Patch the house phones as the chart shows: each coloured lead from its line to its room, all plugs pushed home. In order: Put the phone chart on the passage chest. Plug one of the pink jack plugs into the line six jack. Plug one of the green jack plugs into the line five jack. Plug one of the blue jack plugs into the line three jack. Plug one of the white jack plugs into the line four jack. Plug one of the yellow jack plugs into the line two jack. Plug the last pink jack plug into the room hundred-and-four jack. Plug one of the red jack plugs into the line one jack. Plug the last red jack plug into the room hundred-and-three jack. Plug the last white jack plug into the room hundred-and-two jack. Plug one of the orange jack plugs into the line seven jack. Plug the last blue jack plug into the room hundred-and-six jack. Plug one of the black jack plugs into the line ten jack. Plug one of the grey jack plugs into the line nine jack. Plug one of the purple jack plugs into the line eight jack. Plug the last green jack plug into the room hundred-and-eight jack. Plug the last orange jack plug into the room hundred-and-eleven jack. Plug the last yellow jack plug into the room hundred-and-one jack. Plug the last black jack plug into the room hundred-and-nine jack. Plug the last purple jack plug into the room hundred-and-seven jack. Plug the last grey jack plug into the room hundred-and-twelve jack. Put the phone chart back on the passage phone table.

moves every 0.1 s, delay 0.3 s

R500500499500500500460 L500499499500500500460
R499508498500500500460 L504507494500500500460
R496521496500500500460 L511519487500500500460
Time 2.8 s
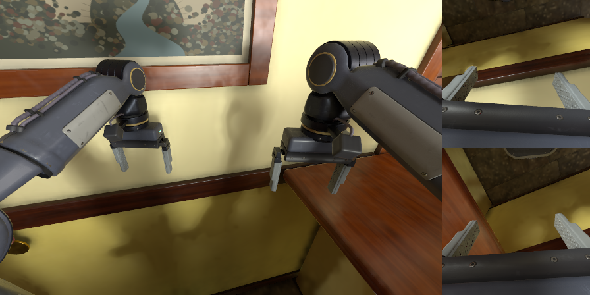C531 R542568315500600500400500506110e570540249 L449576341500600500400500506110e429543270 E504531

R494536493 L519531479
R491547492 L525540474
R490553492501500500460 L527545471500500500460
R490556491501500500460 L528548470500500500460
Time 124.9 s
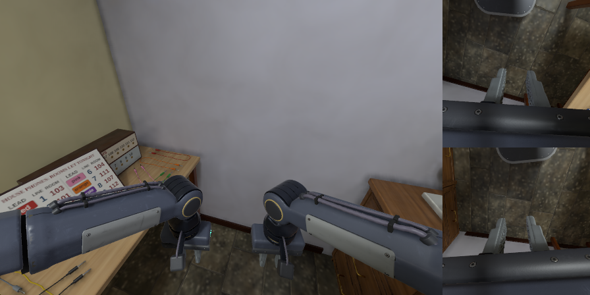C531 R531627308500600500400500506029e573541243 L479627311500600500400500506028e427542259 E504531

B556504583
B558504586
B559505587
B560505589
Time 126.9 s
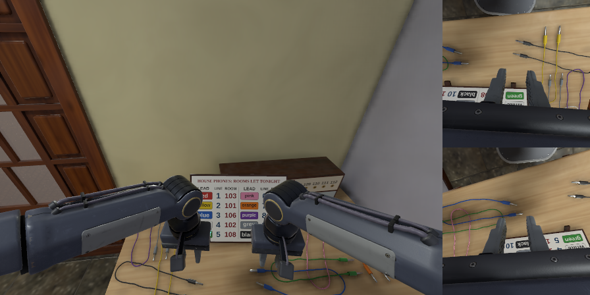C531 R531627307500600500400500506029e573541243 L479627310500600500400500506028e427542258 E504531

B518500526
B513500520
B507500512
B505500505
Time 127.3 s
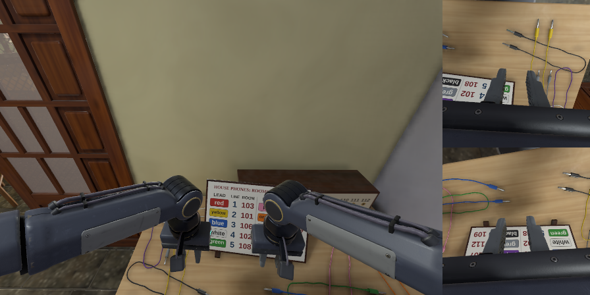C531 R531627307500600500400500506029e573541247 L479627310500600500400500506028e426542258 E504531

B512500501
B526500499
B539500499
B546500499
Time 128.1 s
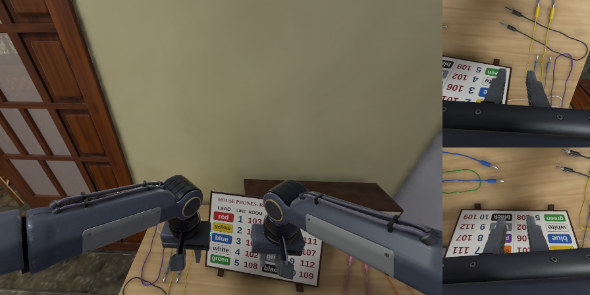C532 R531627307500600500400500507029e573541246 L479627310500600499400500506028e426542258 E504531

hold
hold
hold
hold
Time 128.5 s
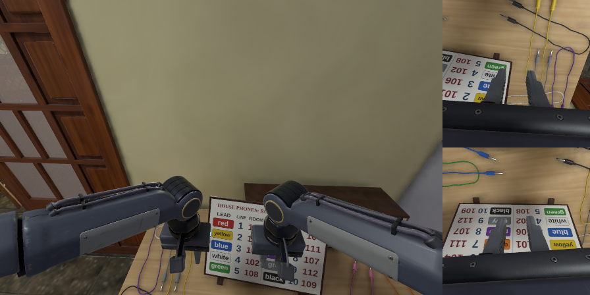C531 R531627307500600500400500506029e573541248 L479627310500600500400500506028e426542259 E504531

hold
hold
E499506
E495526
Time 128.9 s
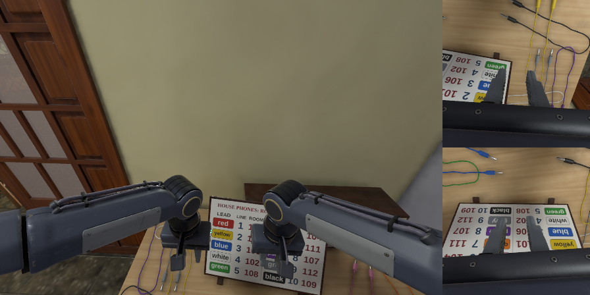C531 R531627308500600500400500507029e573541247 L479627311500600500400500506028e426542259 E504531

E490554
E486576
E486578
E490558
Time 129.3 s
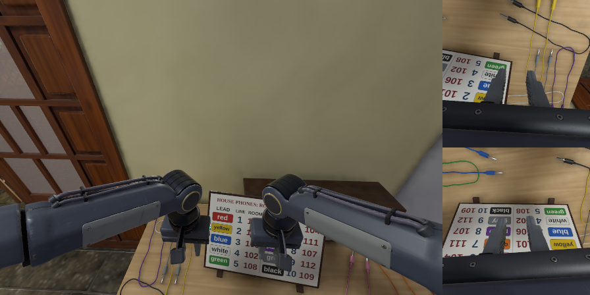C534 R530626308500600500400500506029e573539248 L478626311500600500400500505028e426541259 E503534

hold
hold
hold
hold
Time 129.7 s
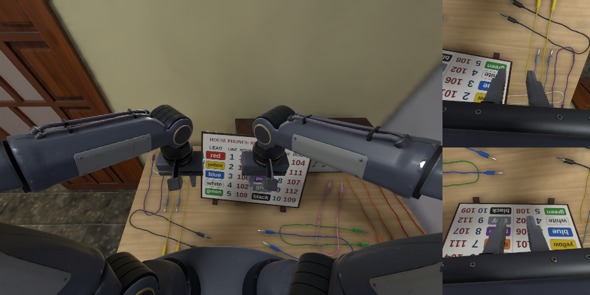C552 R526618313500600500400500500029e571532255 L473618313500600500400500500028e424533258 E500551

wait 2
R501497508500493500521
R503493519500486501500
R505489531500477502500
R506487539500471502500
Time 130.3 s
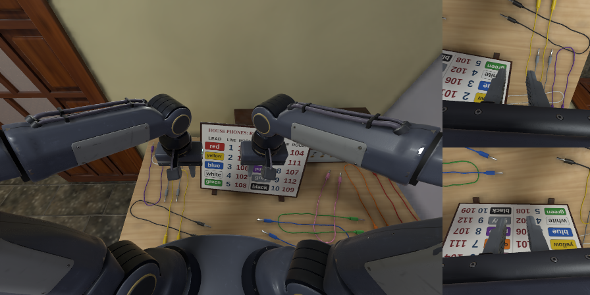C552 R525618313500600500400500499029e570532256 L473618313500600500400500499028e424533258 E500552

R506487546500466502500
R506489548501464503511
R507494548502464505500
R507498547503464507500
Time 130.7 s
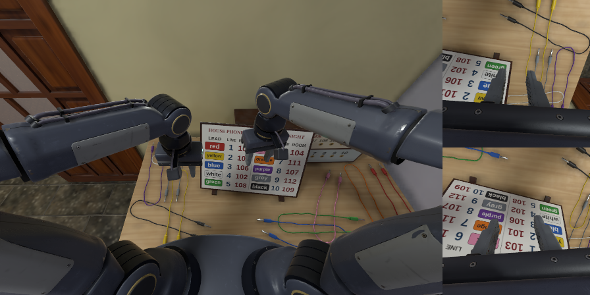C552 R527614325497600499404497471050e566531261 L473618313500600500400500499028e424533258 E500552

R506503547503464509500
R505506546503465511500
R504509542502467512500
R504510538501469512500
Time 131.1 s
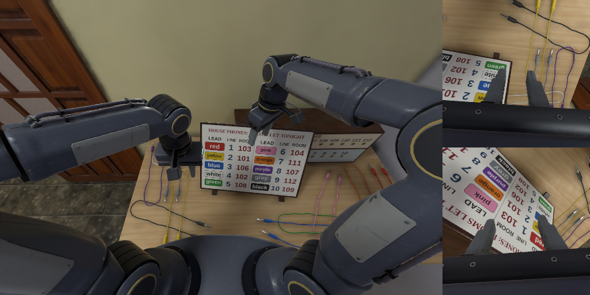C552 R530612347490599498436492424061e560535279 L473618313500600500400500499028e424533258 E500552

R503508529501476509500
R502505520500482507500
R500502509
R500500502500497501500
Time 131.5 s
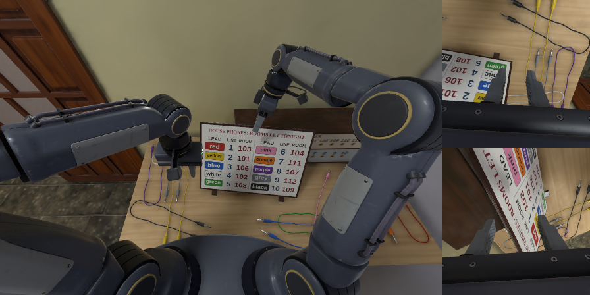C552 R531615364476597491478486404061e561543296 L473618312500600500400500499028e424533257 E500552

R500499499
hold
R500501498500500500481
R499507495496500500500
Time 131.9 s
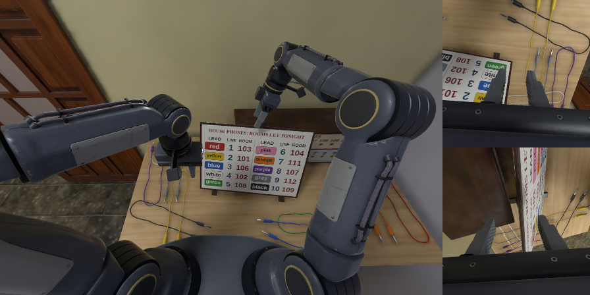C552 R532616368473595488490485402061e561546299 L473618312500600500400500499028e424533257 E500552

R499514491492500501500
R499520489488500501500
R499521488487500501500
R499522487487500501500
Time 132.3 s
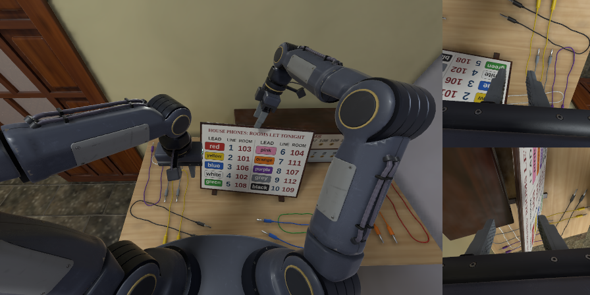C552 R532618367473595485490481402053e560547301 L473618312500600500400500499028e424533257 E500552

R499521487487500502500
R499520487488500502500
R499516490490500502500
R499508494
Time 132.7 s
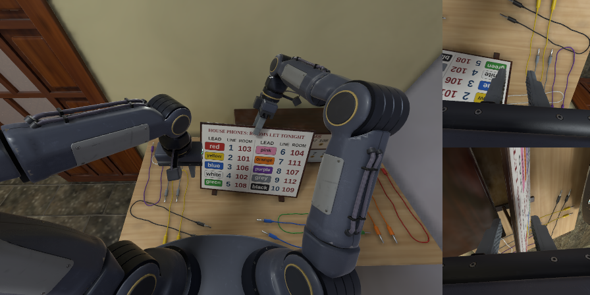C552 R531627363471590468490464407042e560553308 L473618312500600500400500499028e424533257 E500552

R500502497498500500500
hold
hold
hold
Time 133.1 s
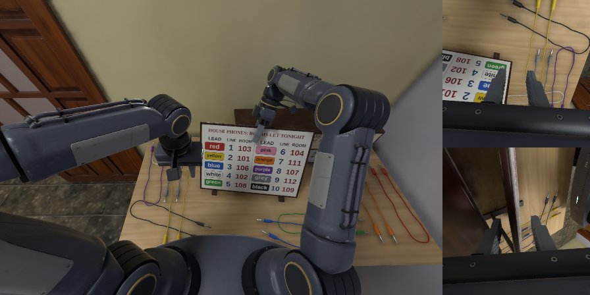C552 R531633360469585458491453412042e560556311 L473618312500600500400500499028e424533257 E500552

R500500499500500500460
R500500499500500500460
R500499499500500500460
R500499499500500500460
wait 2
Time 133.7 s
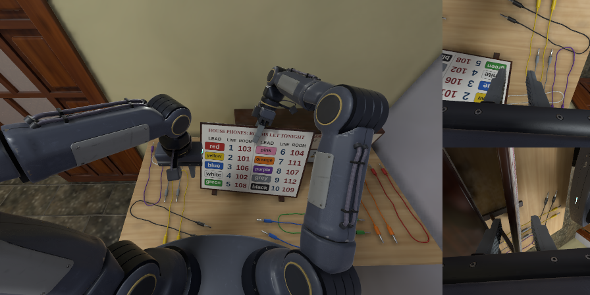C552 R531633360470585457491453412032e560557312 L473618312500600500400500499028e424533257 E500552

hold
hold
hold
hold
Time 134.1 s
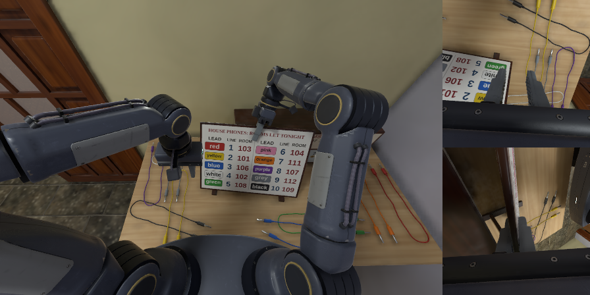C552 R531633360470585457491453412006e560557312 L473618312500600500400500499028e424533257 E500552

R500489497e496495495
R500478494
R503469490
R509468487499499500500
R518471483499498500500
R525474480
R531478478499498500500
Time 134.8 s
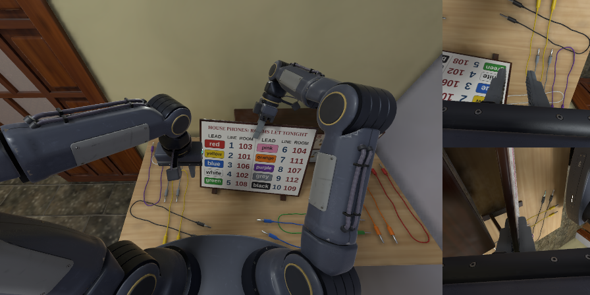C552 R532625357470586458491454412006e560552306 L473618312500600500400500499028e424533257 E500552

R532480478499497500500
R533481477499496501500
R532481477499497501500
R532480477499498500500
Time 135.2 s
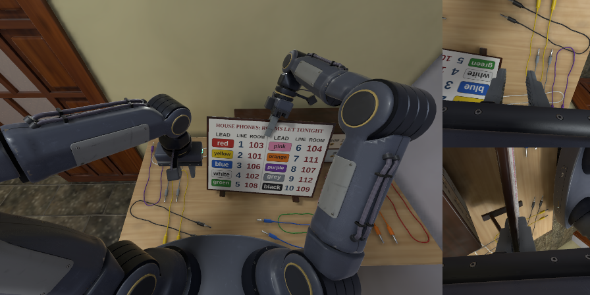C552 R541616351471586457493454412006e564547300 L473618312500600500400500499028e424533257 E500552

R532481478499498499500
R528483481499497500500
R522486485
R512491491
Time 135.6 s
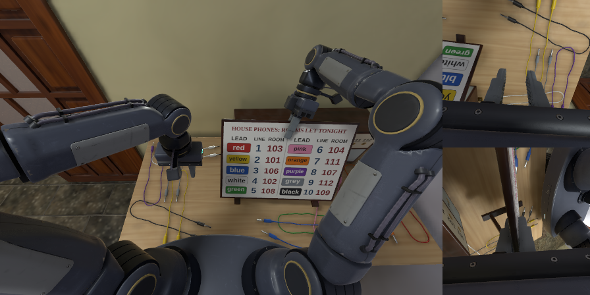C552 R556608341473586456498454411006e571542289 L473618312500600500400500499028e424533257 E500552

hold
R500498498
hold
hold
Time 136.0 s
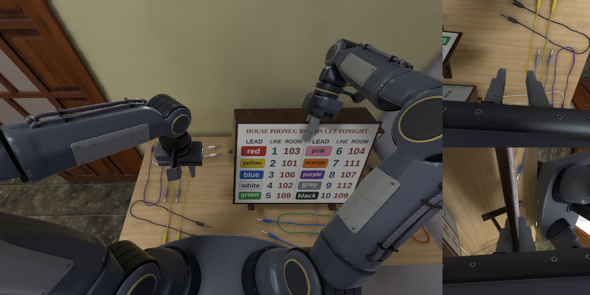C552 R563604336474586455500454411006e573540285 L473618313500600500400500499028e424533257 E500552

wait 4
B498500503
B490500512
B478500526
B466500540
R498496495 B455500553
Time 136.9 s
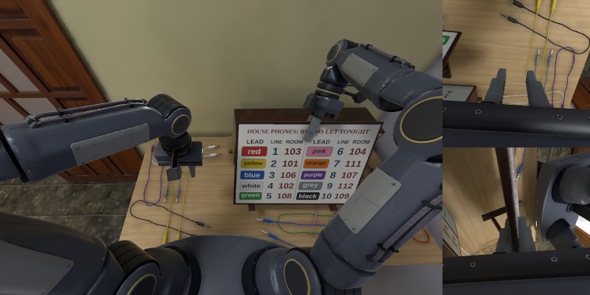C552 R563604336474586455500454411006e573540284 L473618312500600500400500499028e424533255 E500552

B447499562
R499498499498499500500 B441498571
B437498576
B433498580
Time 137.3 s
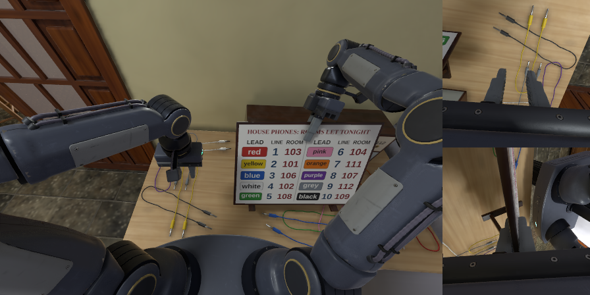C553 R563604335474586455500454411006e572540282 L473618312500600500400500499028e423533251 E500552

B434498578
B435497577
B440498571
B445499565
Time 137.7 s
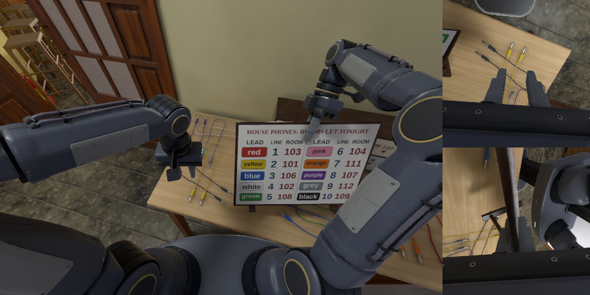C552 R563604336475585454501453412006e574540285 L473618312500600500400500499028e424533257 E500552

B456499553
B465499542
B478500527
R501499501499501500500 B489501513
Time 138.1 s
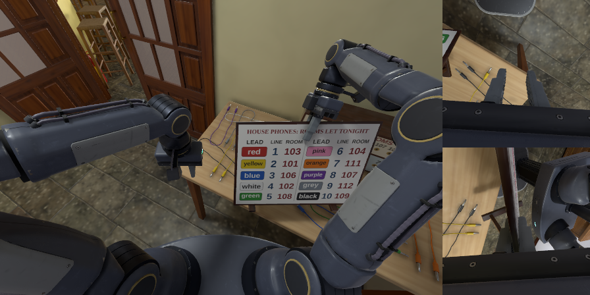C552 R563604336475585454501453412006e573541286 L473618313500600500400500499028e424533255 E500552

R500499501 B497501507
B498503509
B497506517
B495509525
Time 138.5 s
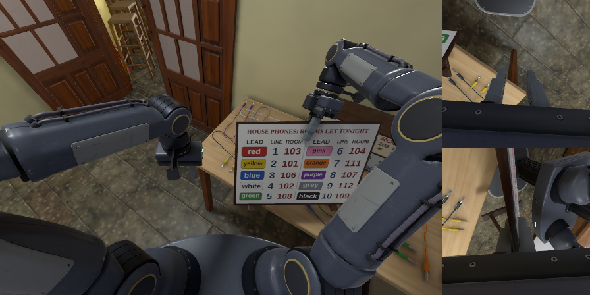C552 R563604336474585455501453412006e573541287 L473618313500600500400500499028e424533258 E500552

B494511533
B492513541
B491515548
B490517556
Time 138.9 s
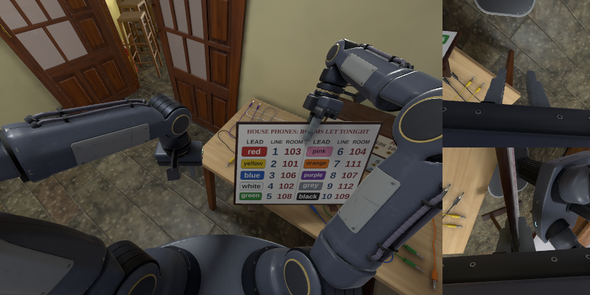C552 R563604336474585455500453412006e572540286 L473618312500600500400500499028e423533256 E500552

B488519562
B487521567
B485523573
B485524577
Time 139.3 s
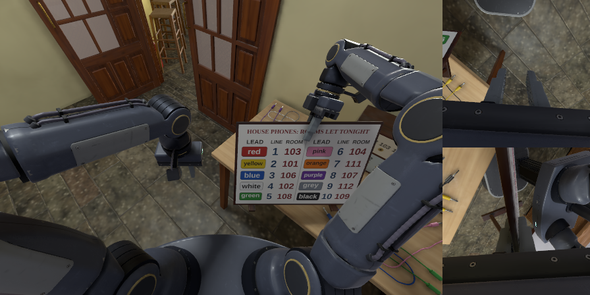C552 R563604336474585455500453412006e573540285 L473618312500600500400500499028e424533257 E500552

B484526582
B483527585
B483526585
B482527587
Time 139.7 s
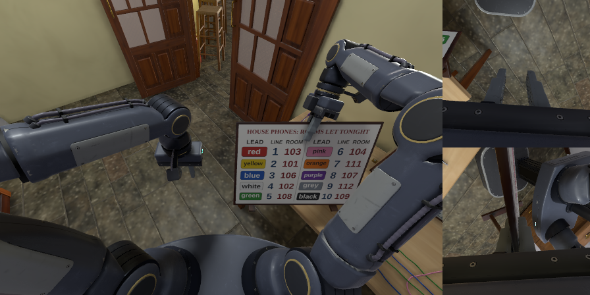C552 R563604336474585455500453412006e570540286 L473618312500600500400500499028e421533254 E500552

B482527588
B482528588
B483527588
B483527586
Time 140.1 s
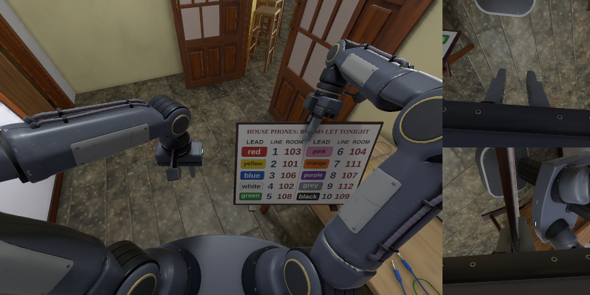C552 R563604336474585455500453412006e573540285 L473618312500600500400500499028e424533257 E500552

B484525582
B484525579
B485524576
B486522569
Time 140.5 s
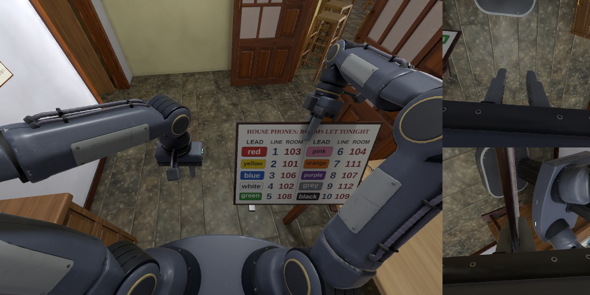C552 R563604336474585455500453412006e574540285 L473618312500600500400500499028e424533257 E500552

B487520565
B488518560
B490517555
B491515546
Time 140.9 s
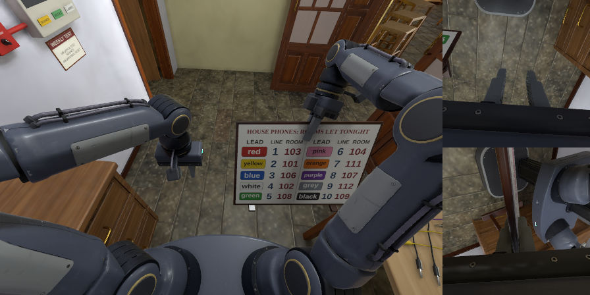C552 R563604336474585455500453412006e574540285 L473618312500600500400500499028e424533257 E500552

B493512538
B494510532
B496507523
B497505514
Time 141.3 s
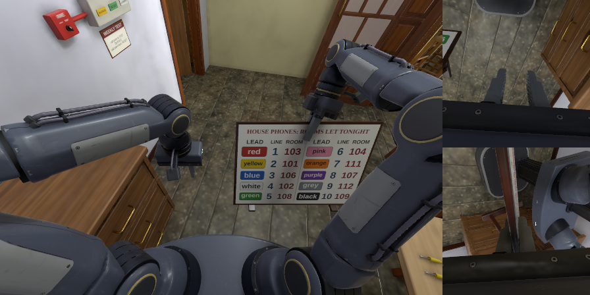C552 R563604336474585455500453412006e572540286 L473618312500600500400500499028e423533256 E500552

B499502507
B500501506
B502502510
B504504519
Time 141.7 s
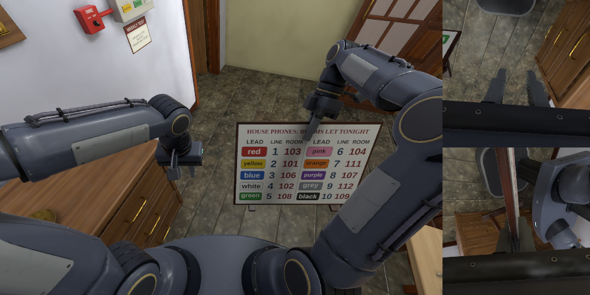C552 R563604336474585455500453412006e574540285 L473618313500600500400500499028e424533257 E500552

B506505528
B507506536
B508508544
B510510553
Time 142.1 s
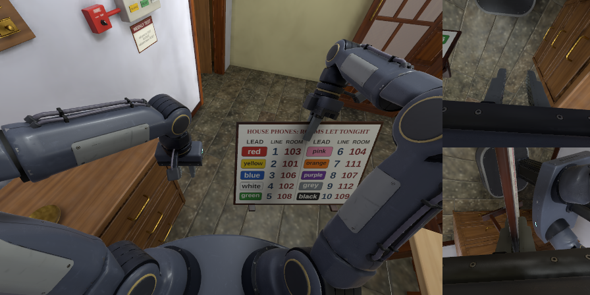C552 R563604336474585455500453412006e572540287 L473618313500600500400500499028e423533257 E500552

B511511560
B513512566
B513513570
B514514576
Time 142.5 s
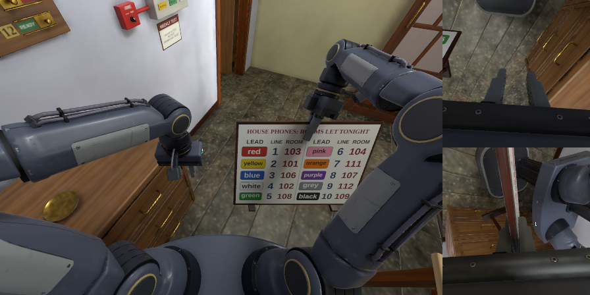C552 R563604336474585455500453412006e573540286 L473618313500600500400500499028e424533258 E500552

B515515582
B515515582
B515516585
B516516586
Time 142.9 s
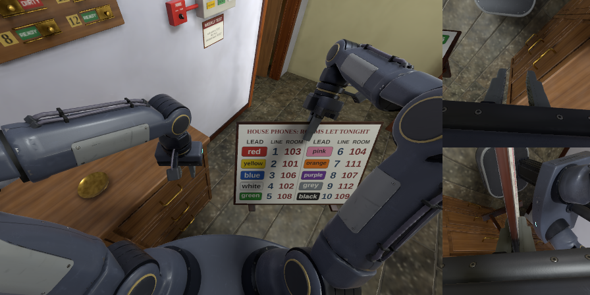C552 R563604336474585455500453412006e571540288 L473618312500600500400500499028e422533256 E500552

B516516587
B516517588
B515516584
B515515582
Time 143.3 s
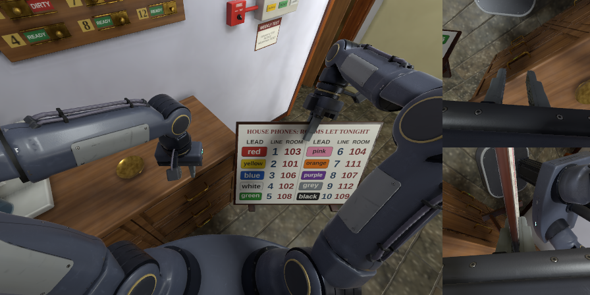C552 R563604336474585455500453412006e571540289 L473618312500600500400500499028e422533256 E500552

B515514580
B514514576
B513514572
B512512565
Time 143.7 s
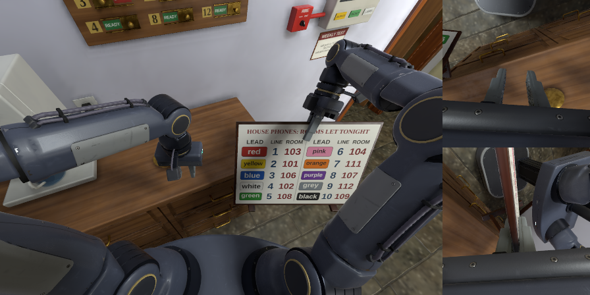C552 R563604336474585455500453412006e574540285 L473618312500600500400500499028e424533257 E500552

B512511560
B510510554
B508508545
B507506538
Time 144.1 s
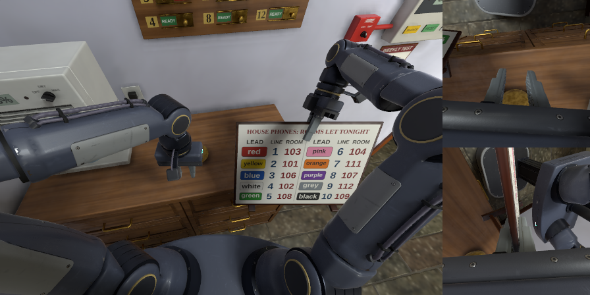C552 R563604336474585455500453412006e572540287 L473618312500600500400500499028e423533256 E500552

B506505529
B504504520
B502502511
hold
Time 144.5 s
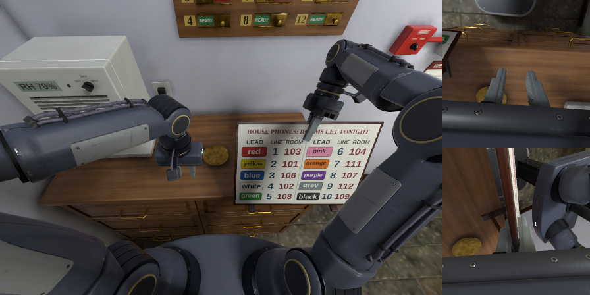C552 R563604336474585455500453412006e573540286 L473618312500600500400500499028e424533257 E500552

hold
hold
hold
hold
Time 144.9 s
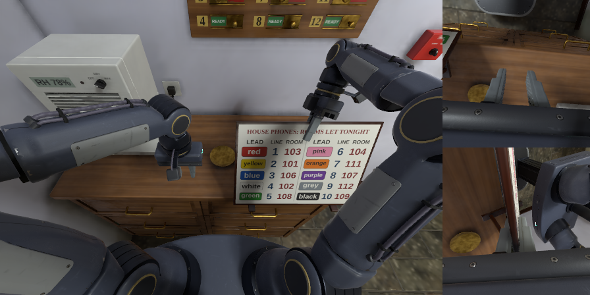C552 R563604336474585455500453412006e573540285 L473618312500600500400500499028e424533257 E500552

R502498510
R504498522
R505498531
R504499531
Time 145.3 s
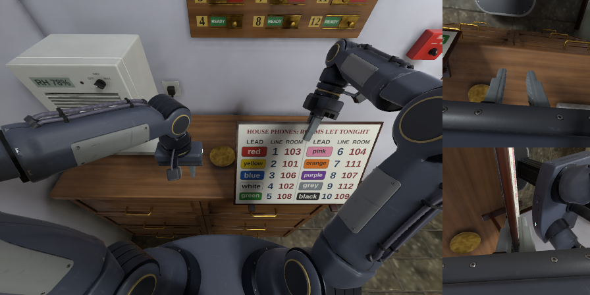C552 R563604336474585455500453412006e573540285 L473618312500600500400500499028e424533257 E500552

R504502527
R504507522
R503512513
R501514504
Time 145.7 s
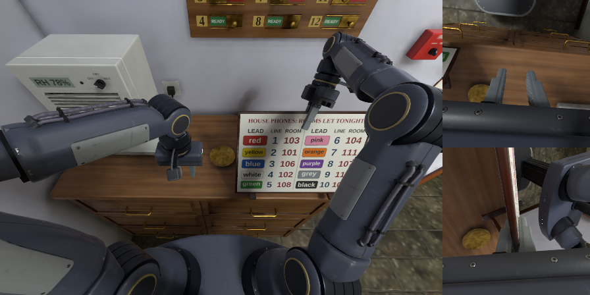C552 R566605350474585454500453412006e572548299 L473618312500600500400500499028e424533257 E500552

R500509499
hold
hold
hold
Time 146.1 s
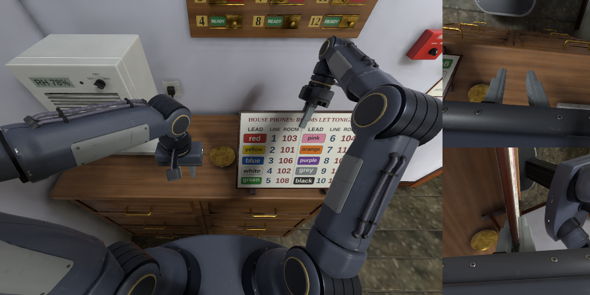C552 R567610354474585455500453412006e572552303 L473618312500600500400500499028e424533257 E500552

R499499499
R499501498
R499503498
R500504498
R500504499
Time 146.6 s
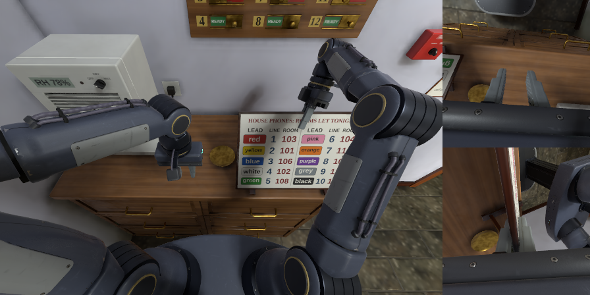C552 R567611354474585455500453412006e572552303 L473618312500600500400500499028e424533257 E500552

R500504499
R499504499
R499498499
hold
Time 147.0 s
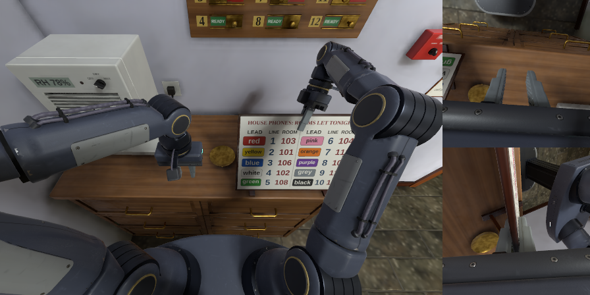C552 R567613354474585454500453412006e572552303 L473618312500600500400500499028e424533257 E500552

hold
hold
hold
hold
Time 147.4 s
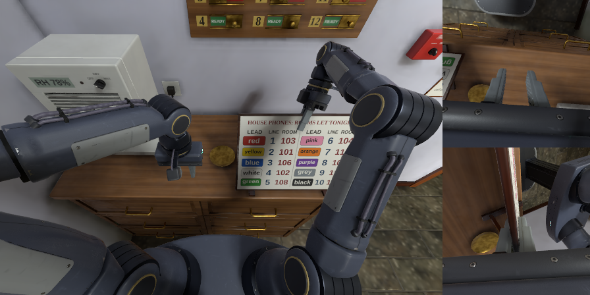C552 R566613354474585454500453412006e572552304 L473618312500600500400500499028e424533257 E500552

hold
R499500498500501500540
R499500498500501500540
R500500498500500500540
R500500499500500500540
R500500499500500500540
R499500499500500500540
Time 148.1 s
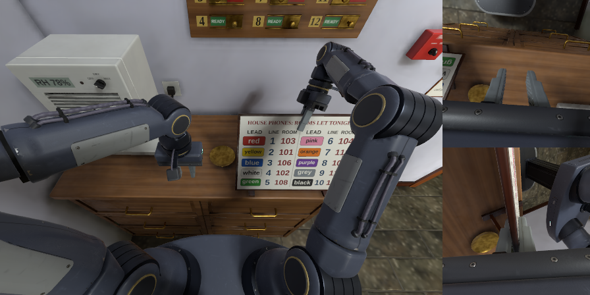C552 R566613354474585455500453412006e572552303 L473618312500600500400500499028e424533257 E500552

R499499498500500500528
hold
R500499499
hold
